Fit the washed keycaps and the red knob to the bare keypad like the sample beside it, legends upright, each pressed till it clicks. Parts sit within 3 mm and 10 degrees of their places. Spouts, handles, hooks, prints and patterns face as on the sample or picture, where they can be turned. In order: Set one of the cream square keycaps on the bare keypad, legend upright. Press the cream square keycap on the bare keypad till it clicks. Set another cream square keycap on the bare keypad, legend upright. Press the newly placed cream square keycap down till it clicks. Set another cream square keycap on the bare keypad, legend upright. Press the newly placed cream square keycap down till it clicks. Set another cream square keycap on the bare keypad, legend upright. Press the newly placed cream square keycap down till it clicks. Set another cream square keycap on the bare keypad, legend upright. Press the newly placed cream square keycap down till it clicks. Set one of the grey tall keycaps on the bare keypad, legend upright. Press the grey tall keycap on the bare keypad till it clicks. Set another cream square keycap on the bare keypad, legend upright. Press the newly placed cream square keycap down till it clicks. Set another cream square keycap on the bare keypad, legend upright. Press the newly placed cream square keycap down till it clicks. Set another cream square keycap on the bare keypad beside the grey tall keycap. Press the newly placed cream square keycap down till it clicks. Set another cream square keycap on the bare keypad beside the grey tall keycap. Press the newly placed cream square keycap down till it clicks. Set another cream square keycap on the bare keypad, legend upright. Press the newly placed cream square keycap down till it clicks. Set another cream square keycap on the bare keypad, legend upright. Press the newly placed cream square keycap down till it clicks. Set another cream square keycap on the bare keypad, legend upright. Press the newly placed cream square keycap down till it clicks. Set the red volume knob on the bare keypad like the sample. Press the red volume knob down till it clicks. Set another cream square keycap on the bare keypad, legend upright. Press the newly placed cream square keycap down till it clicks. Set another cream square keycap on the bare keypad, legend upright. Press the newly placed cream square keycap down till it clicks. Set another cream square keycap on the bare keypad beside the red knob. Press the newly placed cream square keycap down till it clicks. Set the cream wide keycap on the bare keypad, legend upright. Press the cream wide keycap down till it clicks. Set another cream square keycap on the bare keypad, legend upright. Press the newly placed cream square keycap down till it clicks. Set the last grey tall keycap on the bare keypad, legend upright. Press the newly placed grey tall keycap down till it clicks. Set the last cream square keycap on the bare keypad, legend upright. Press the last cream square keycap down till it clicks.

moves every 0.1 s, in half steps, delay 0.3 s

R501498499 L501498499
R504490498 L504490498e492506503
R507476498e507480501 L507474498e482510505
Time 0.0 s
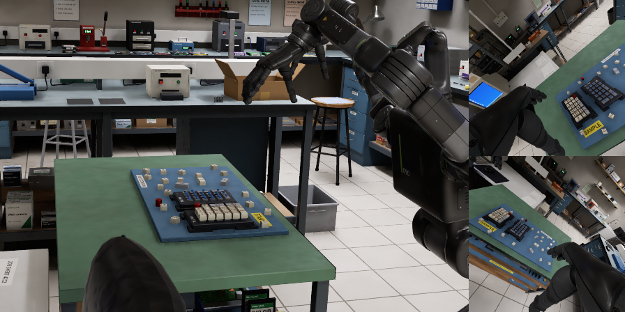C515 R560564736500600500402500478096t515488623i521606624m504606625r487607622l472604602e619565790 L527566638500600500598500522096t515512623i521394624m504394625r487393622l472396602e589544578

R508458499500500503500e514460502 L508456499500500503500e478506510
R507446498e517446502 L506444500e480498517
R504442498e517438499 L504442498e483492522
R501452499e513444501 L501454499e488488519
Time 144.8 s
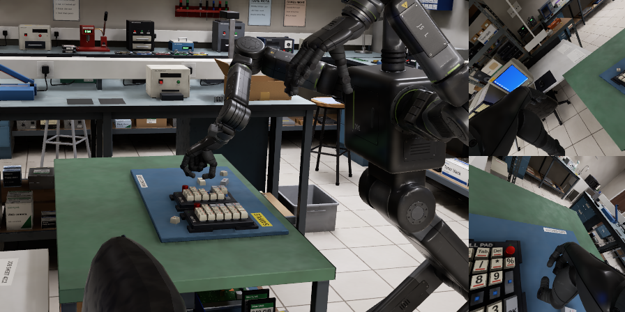C515 R483638706503600499404503527011t517528606i518565607m506543574r490540566l479539559e520555774 L544547556500600500596500527096t515512623i521394624m504394625r487393622l472396602e619556554

R501512547499458504500
R500516524500476503500
R501524508
R501524501
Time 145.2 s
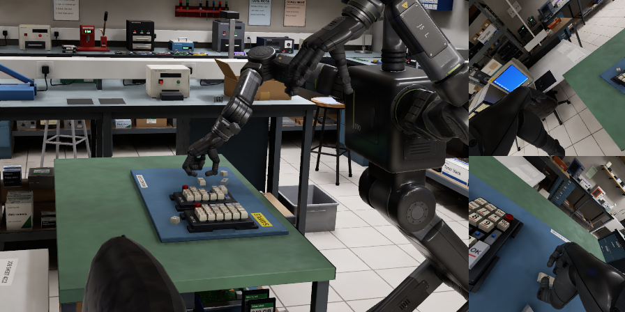C515 R484641720501600500402501479011t518528606i518565607m506543574r490540566l479539559e533564797 L544547556500600500596500527096t515512623i521394624m504394625r487393622l472396602e619556554

R500512500
hold
hold
hold
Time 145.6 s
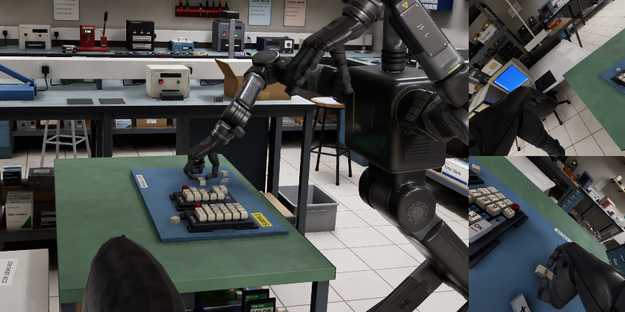C515 R484646722500600500404500472011t518528606i518565607m506543574r490540566l479539559e534566798 L544547556500600500596500527096t515512623i521394624m504394625r487393622l472396602e619556554

Rt500505500i500496500
hold
Ri500496500
Rt500502500i501495500
hold
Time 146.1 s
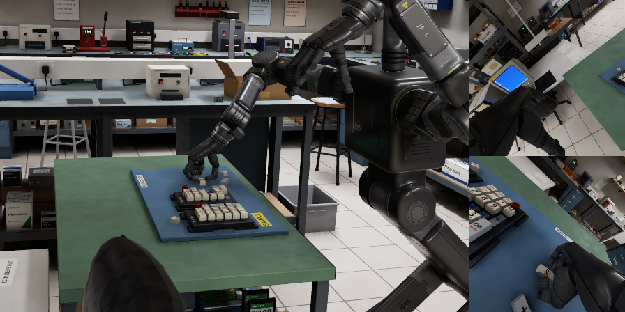C515 R484646722500600500404500473008t518530606i518564607m506543574r490540566l479539559e533566798 L544547556500600500596500527096t515512623i521394624m504394625r487393622l472396602e619556554

Rt500498500i500499500
Rt500500499i500498499m500500499r500501499
Rt500503498i500497498m500500497r500500497l500500498
Rt501505497i501495497l501500497
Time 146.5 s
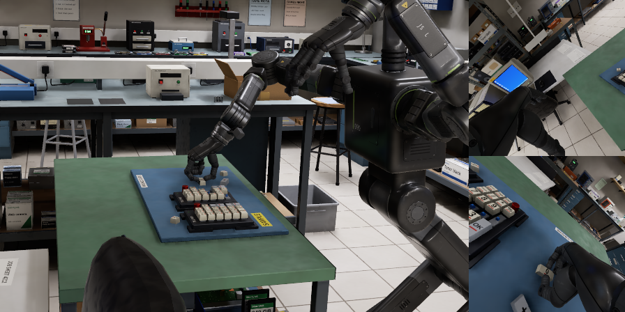C515 R484646722500600500404500473005t517532607i518560608m506543574r490540566l479539559e533566798 L544547556500600500596500527096t515512623i521394624m504394625r487393622l472396602e619556554

Rm500500497r500500497
R501496501t500506497i501493497m500500497r500500497l501501497
R501492501t500506498m500500497r500500497
R508478488m500500497r500500497l500500498
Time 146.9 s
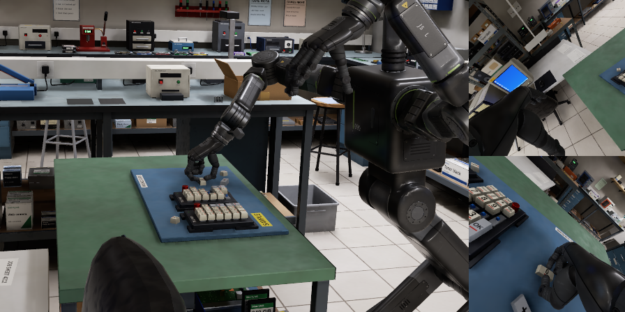C515 R484646722500600500404500473004t518532606i518560608m506543571r490540564l479539557e533566798 L544547556500600500596500527096t515512623i521394624m504394625r487393622l472396602e619556554

R515460465m500500497r500500497l500500498
R528454432
R542458401t500506497m500500497r500501497l500501498e449474431
R552468378e434474399
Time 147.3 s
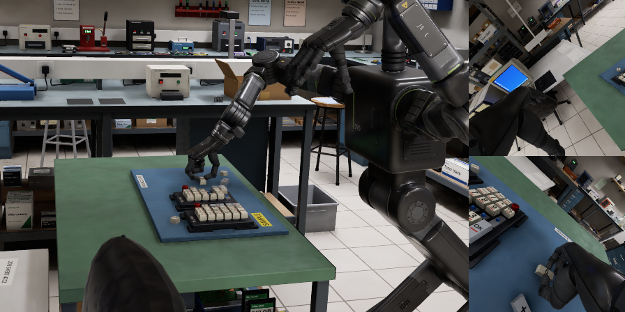C515 R485643721500600500404500473004t518532607i518560608m506544568r490540560l479539555e533565796 L544547556500600500596500527096t515512623i521394624m504394625r487393622l472396602e619556554

R554476369e433480379
R553484374m500501498r499501499l500501499e443486375
R548484382499502499500e456488375
R540496410
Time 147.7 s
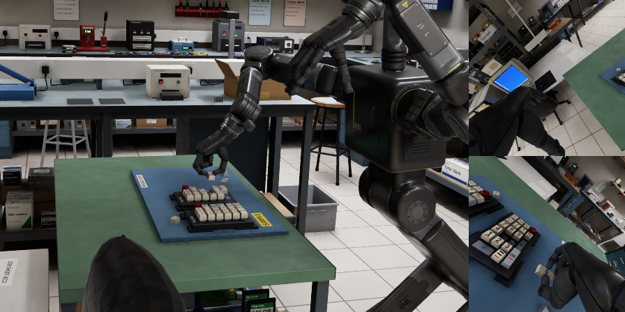C515 R493635700500600500404500473004t518532607i518560608m506544565r491541557l479540552e521560778 L544547556500600500596500527096t515512623i521394624m504394625r487393622l472396602e619556554

R525516447r500501499l500501499
R510518480
hold
hold
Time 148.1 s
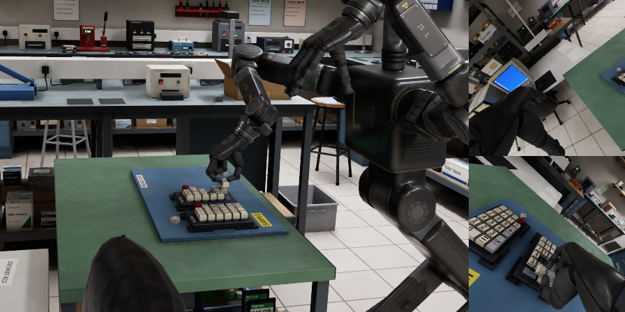C515 R502634678500600500404500474005t518532607i518560608m506545563r490541557l478541552e514560758 L544547555500600500596500527096t515512623i521394624m504394625r487393622l472396602e619556554

hold
hold
R501508501t500505498i501495498r500501500
R501516501501498501500t500502499i500498499
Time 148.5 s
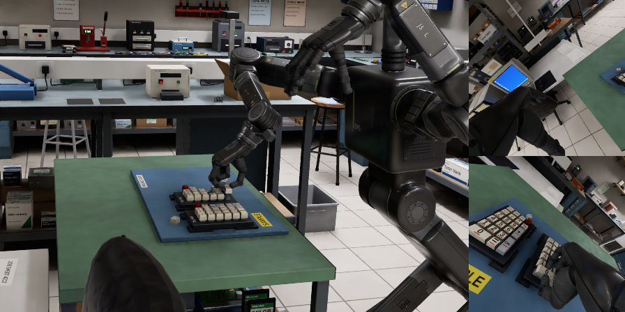C515 R503636676500600500404500474005t518532607i518560608m506545563r490542556l478542551e514561757 L544547556500600500596500527096t515512623i521394624m504394625r487393622l472396602e619556554

R500514503t500499500i500501500r500499500
Rt500498500r500499500
Rt500497500i500502500
R503496503t500494501i499507500m500499504r500499502l500499501
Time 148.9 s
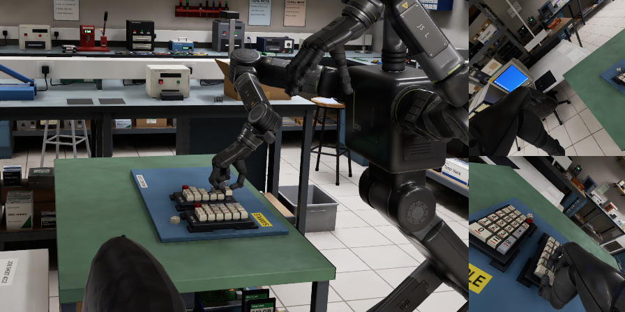C515 R503638676500600501404500473005t518532607i518560608m506545563r490543556l478542551e513563756 L544547556500600500596500527096t515512623i521394624m504394625r487393622l472396602e619556554

R507488504499500499500t499496500m500500506r500499506l501498505
R515480508500500497500m500500506r500499505l500498504
R525484514502500491500m500500506l501498504
R534494516502500489500m500500505r500500502l500499504
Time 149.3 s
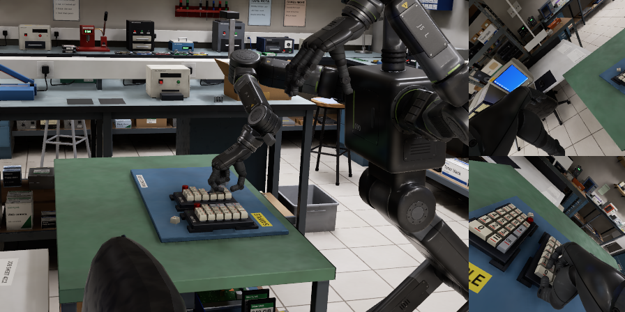C515 R503638676500600501404500473011t518528607i518564608m506544565r490541557l478541551e514562757 L544547556500600500596500527096t515512623i521394624m504394625r487393622l472396602e619556554

R523504513502500491500m500499504r500500502l501499504
R510512506r500500502l500500503e499500499
R503520503r500500502e497504495
R501524501500500497500m500500501r500500502
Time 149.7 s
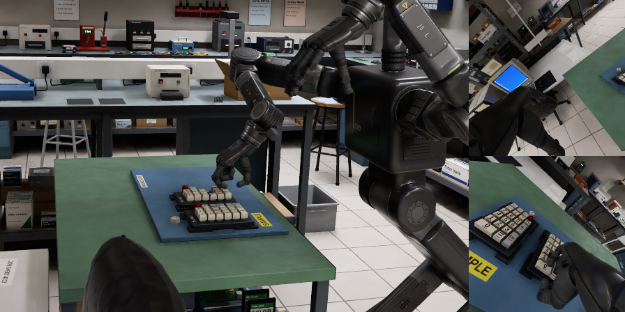C515 R508636679506600502404506473014t517527607i517567608m506544572r490540562l478539557e514561759 L544547556500600500596500527096t515512623i521394624m504394625r487393622l472396602e619556554

R503530503r500500502
R504536504
R506536502i499504505
R507532504
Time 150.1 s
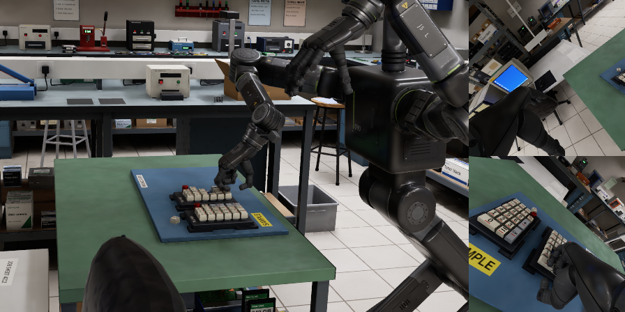C515 R508639679506600501404506473013t517526607i518565605m506543574r490540565l478539559e514562758 L545547556500600500596500527096t515512623i521394624m504394625r487393622l472396602e619556554

Ri498507508
Ri498507509
Ri497509510
R507514501505498491500t500501499i498506506
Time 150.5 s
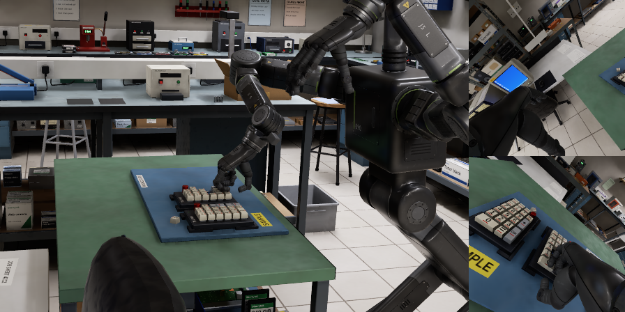C515 R508640679504600500404504473012t517526607i518564602m506543574r490540566l478539559e514564758 L545547556500600500596500527096t515512623i521394624m504394625r487393622l472396602e619556554

R503486497505496491500t501504499i499503505m500500499r500500499
R485474481505486491500t501506498i500499502m500500497r500500497l501500497
R456476453504472493500t501507498i501495499e499478480
R438486432504462493500t500498500i500499500m500500501r500500502l500500501e495488461
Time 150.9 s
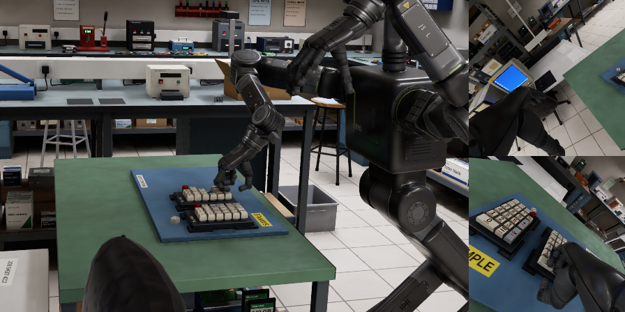C515 R509639679506600501404506472012t517528606i517566607m506543574r490540565l478539559e514563758 L545547556500600500596500527096t515512623i521394624m504394625r487393622l472396602e619556554

R429496421504456493500t500496501r500500502l500500502e492500445
R424502417504454493500e492510434
R421504417504452493500r500500501l500500501
R423506415504452493500
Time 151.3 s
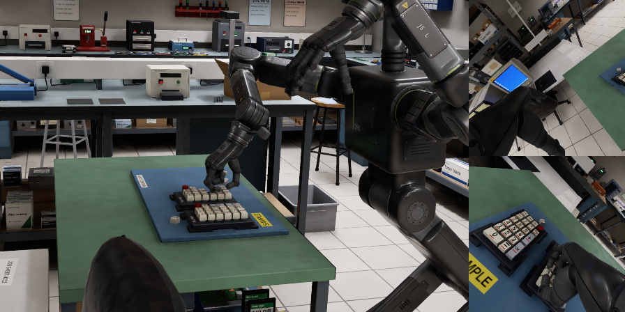C515 R498636666511599507414513451009t518530605i518565607m506543573r490540565l479539559e513560751 L544547556500600500596500527096t515512623i521394624m504394625r487393622l472396602e619556554

R421504414504452496500
R429508421505456497500
R438514432504460498500
R454518446501470499500
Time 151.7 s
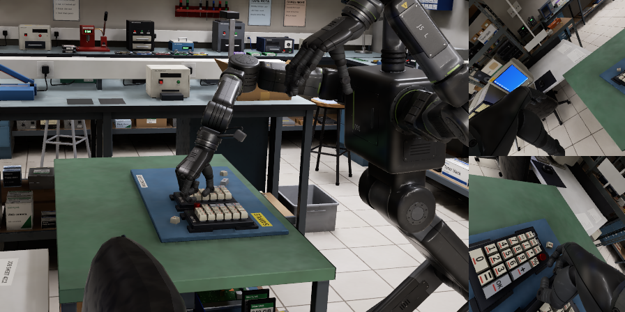C515 R481637649513598515435519426011t518528606i517565607m506543574r490540566l478539560e512567734 L544547556500600500596500527096t515512623i521394624m504394625r487393622l472396602e619556554

R474522469501482499500
R488526487500490500500
R496528499
R500524503
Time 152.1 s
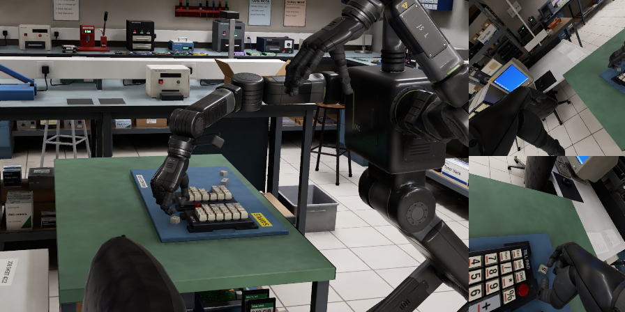C515 R471641637511597520453523415011t518528606i517565607m506543574r490540566l478539560e516576715 L544547556500600500596500527096t515512623i521394624m504394625r487393622l472396602e619556554

R503514503
hold
R501498501
hold
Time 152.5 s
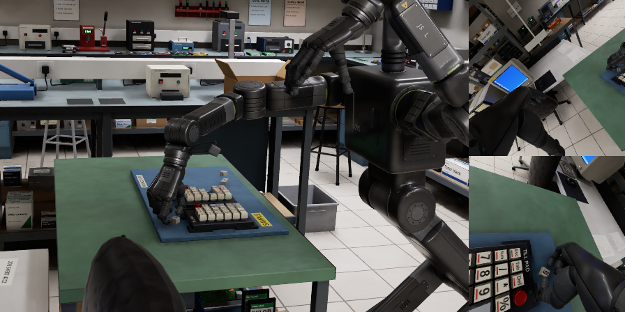C515 R471646637511597520455522414011t518528606i517565607m506543574r490540566l478539560e517580713 L544547556500600500596500527096t515512623i521394624m504394625r487393622l472396602e619556554

Rt499502500i500498500
Rt500505500i501495500
hold
Ri500495500
Rt500502500i500495500
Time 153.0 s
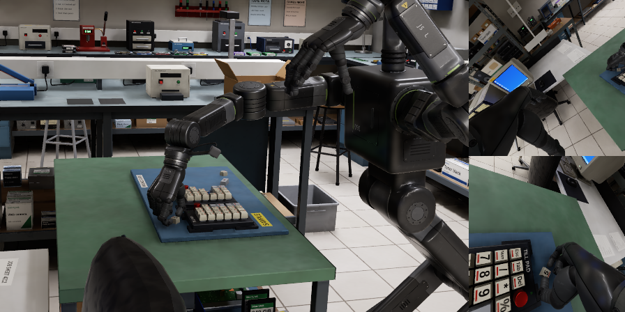C515 R471646636511597520455522414009t517530606i518564608m506543574r490540566l478539560e517580713 L544547556500600500596500527096t515512623i521394624m504394625r487393622l472396602e619556554

Rt500498500i500499500
Rt500501499i501497498m500500499r500500498l501500499
Rt500504497i501496496m500500497r500500497l501500497
Ri501496497
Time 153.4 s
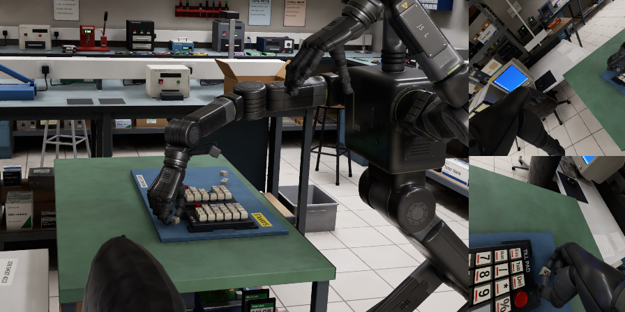C515 R471646636511597520455522414005t518531607i518560608m506543574r490540566l478539560e517580713 L544547556500600500596500527096t515512623i521394624m504394625r487393622l472396602e619556554

R503496503t500506498i501494498m500500497r500500497l501500497
R502492504500502500500m500500497r500500497l501500497
R504480511500516500500m500500497
R510468519500532500500m500500497r500500497l500500498
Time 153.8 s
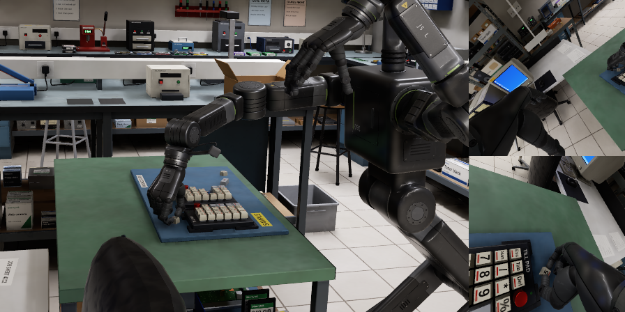C515 R471646636511598520455522414005t518532606i519560607m506543571r491540563l479539557e517580713 L544547556500600500596500527096t515512623i521394624m504394625r487393622l472396602e619556554

R518464534500552500500i501494497m500500497r499500497l500500498
R524466545500568500500
R527472551500582500500m500500497r500501498l500501498
R529478552500590500500
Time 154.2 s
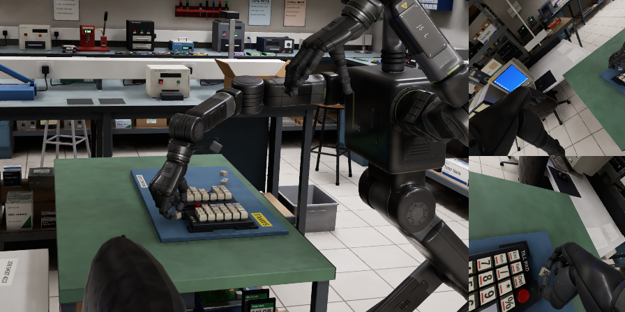C515 R473641640514597517438522425004t518532607i519559608m507543567r491540559l479539554e515574720 L544547556500600500596500527096t515512623i521394624m504394625r487393622l472396602e619556554

R529484555500592500500
R530488556500592500500t501506496m500501498r499501499l500501499
R530490556500594497500
R530492556500594497500e502482504
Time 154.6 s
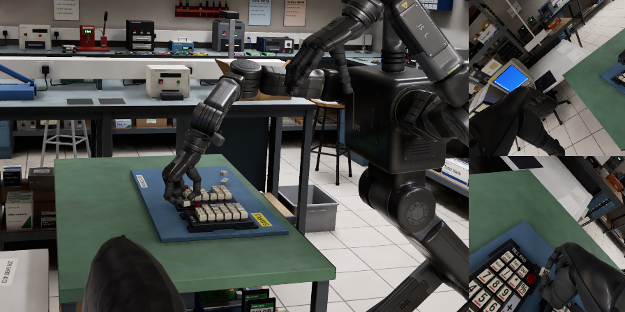C515 R478637650521598506406522472004t518532607i519559608m507543564r491541557l479540552e513565729 L544547556500600500596500527096t515512623i521394624m504394625r487393622l472396602e619556554

R532492555501592499500m500501499r500501499l500501499
R533492556501592499500
R536494556501592499500
R534496555501594499500e500498506
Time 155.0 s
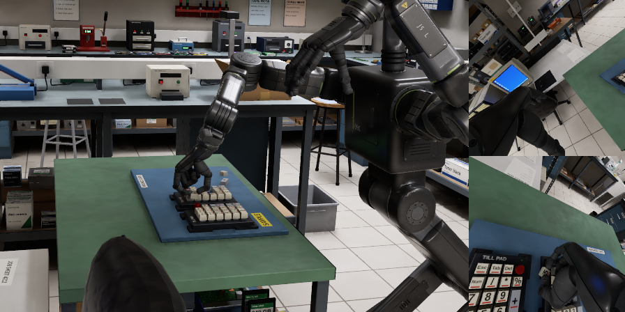C515 R484635660520598491409522535005t518532607i519560608m507544563r490541557l478541551e513561731 L544547556500600500596500527096t515512623i521394624m504394625r487393622l472396602e619556554

R533500550501588499500e499504504
R530502545500578497500e498508509
R523508534500556497500e498510509
R513510522501536499500
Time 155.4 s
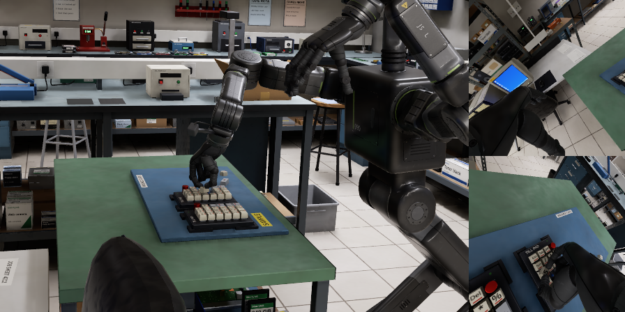C515 R491635672510598480453522586005t518532607i519560608m507545562r490542556l478542551e513561733 L544547556500600500596500527096t515512623i521394624m504394625r487393622l472396602e619556554

R506508511500518500500
hold
hold
R503506503t500504497i501495497r500501500
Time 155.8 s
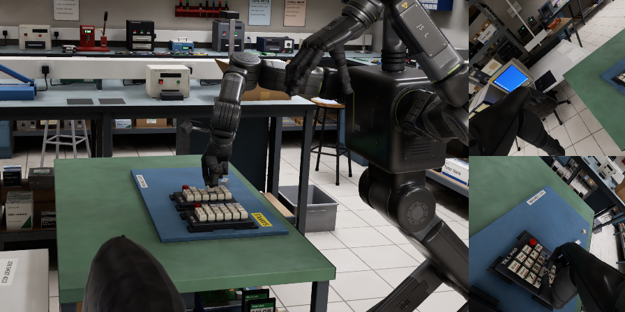C515 R493637676506598479474522594005t518532607i519560608m507545562r490542556l478542551e512563735 L544547556500600500596500527096t515512623i521394624m504394625r487393622l472396602e619556554

R506514502t500502499i500498499
R506514502t500499500i500501500r500499500
Rr500499500
R501498501t500497500i500502500
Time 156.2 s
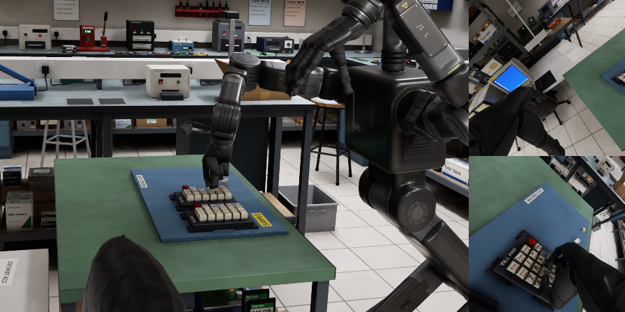C515 R493638676506597478474522594005t518532606i519560608m507545562r490543556l478542551e512564735 L544547556500600500596500527096t515512623i521394624m504394625r487393622l472396602e619556554

R501494501t499495500i499506500m500499503r500499502l500499501
R504486496503500500500t499495500i499507500m500499506r500499506l500499503
R505478488510500501500l501497504
R511484475520500504500m500500506l501499506
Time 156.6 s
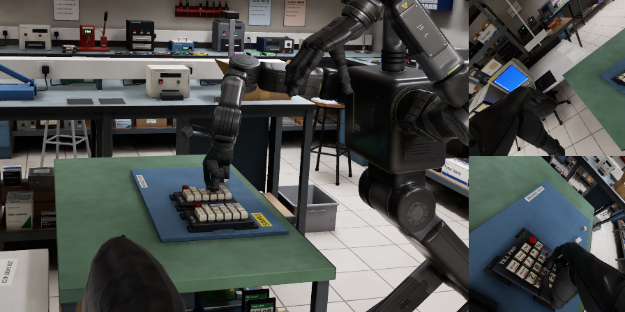C515 R494639675506597478474522594009t518530606i518562608m507545563r490541556l478541551e512564735 L544547556500600500596500527096t515512623i521394624m504394625r487393622l472396602e619556554

R515496465526500507500m500500506r500500502l500499503
R513506474519500506500m500500505r500500502l500500502
R505510491r500500502l500500502
R502516504m500500502r500500502
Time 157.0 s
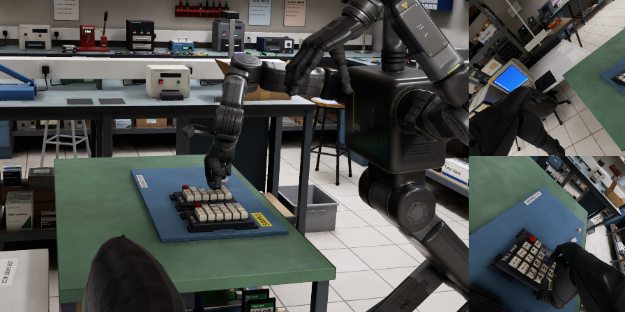C515 R495636671503599490474510596015t517526606i518568608m507544571r490541562l479539556e514563724 L544547556500600500596500527096t515512623i521394624m504394625r487393622l472396602e619556554

R500522506497500500500r500500502
R502526504r500500502l501500502
R503532500496498499500i499502502
R503530497
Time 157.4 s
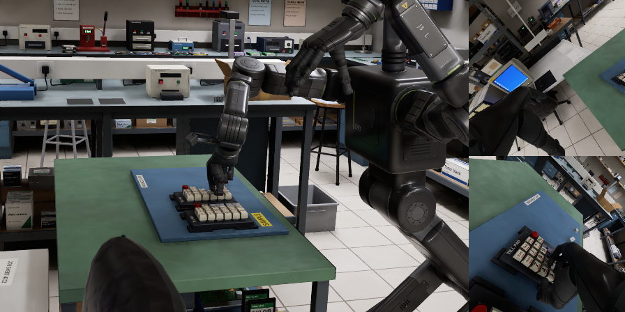C515 R496639670502600494474506596014t517526606i518566606m507544574r490540565l478539558e515565721 L544547556500600500596500527096t515512623i521394624m504394625r487393622l472396602e619556554

R497500500500500500500t500499500i498505506
Ri498506508
Ri498506507
Ri498506505
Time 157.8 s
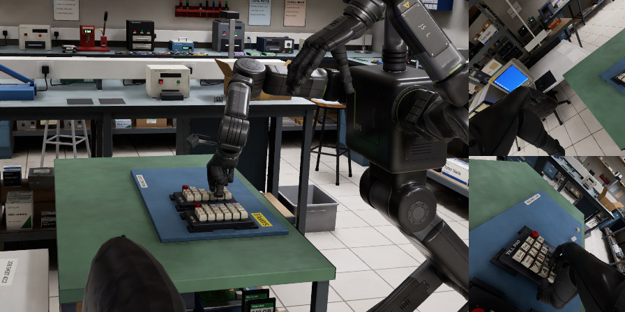C515 R496639670500600494474506596013t517526606i518565604m507544574r490540566l479539560e515566721 L545547556500600500596500527096t515512623i521394624m504394625r487393622l472396602e619556554

hold
hold
R500506503i498507504
R500504503
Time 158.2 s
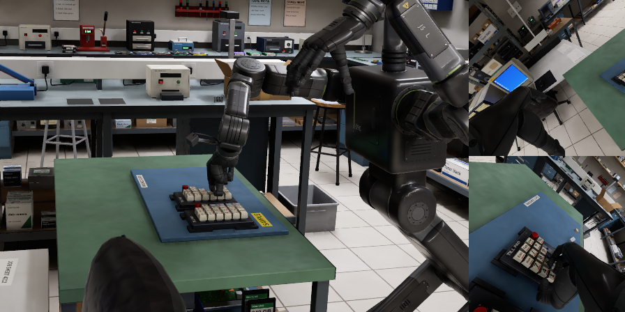C515 R495639670500600494474505596015t517525606i517567608m507544574r490541566l479539560e515565721 L545547556500600500596500527096t515512623i521394624m504394625r487393622l472396602e619556554

R500502503
R502502504i498507503
R502500504
R503498503
Rt500502500i500502501
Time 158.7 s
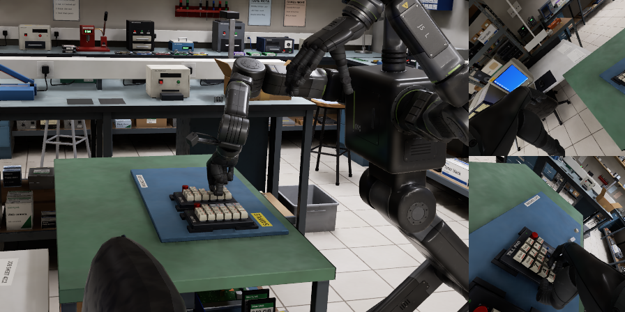C515 R495638670500600494474506596015t517525606i517568609m507544574r490541566l479539560e515565721 L544547556500600500596500527096t515512623i521394624m504394625r487393622l472396602e619556554

R503498505499492499500i501497499
R502494510499482499500t500504499i501493497m500500498r500500498l500500498
R501490520500460500500t500506498i501491496m500500497r500500497l500500497
R503490530500438500500m500500497
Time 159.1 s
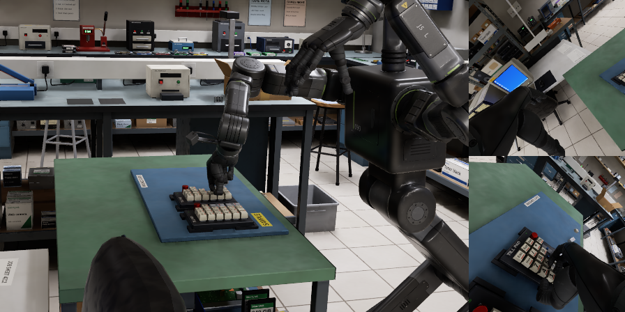C515 R495638670500600494473506596016t517526606i517570609m507544574r490541566l479539560e515565722 L544547556500600500596500527096t515512623i521394624m504394625r487393622l472396602e619556554

R507492538500420500500t500497501i500502501m500500502r500500502l500500501e494464567
R507494541500410500500t500497502m500500502r500500502e498460578
R507496544500402503500e501464592
R506498545500400503500m500500501r500500501l500500501e506472602
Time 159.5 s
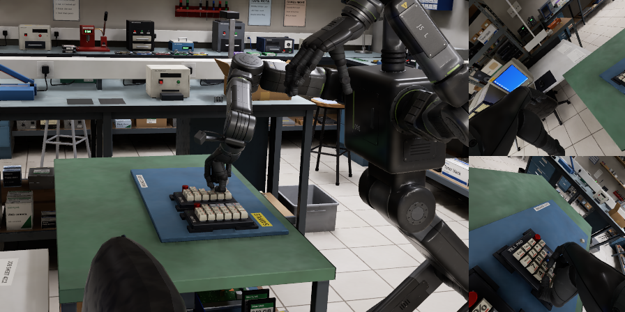C515 R496637674503600494444506582006t517532605i518561606m507544571r490540563l479539557e513560731 L544547556500600500596500527096t515512623i521394624m504394625r487393622l472396602e619556554

R506500545500402503500
R507498544499402501500
R508500545500402500500e529496622
R507500544499402501500e538494617
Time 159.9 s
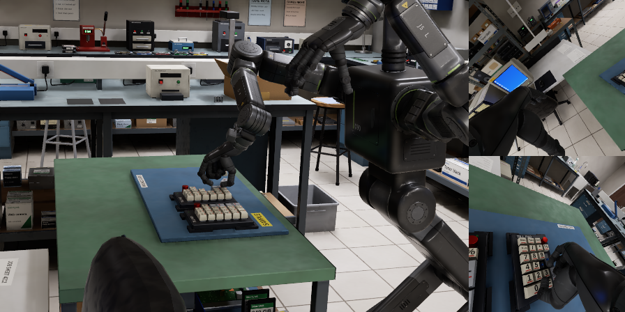C515 R497637683504600497404505528011t517528607i518566608m507544574r490540566l479539559e514554752 L544547556500600500596500527096t515512623i521394624m504394625r487393622l472396602e619556554

R505500542499404501500e542514615
R508502542499406501500
R507500538499416501500
R503500530499432501500
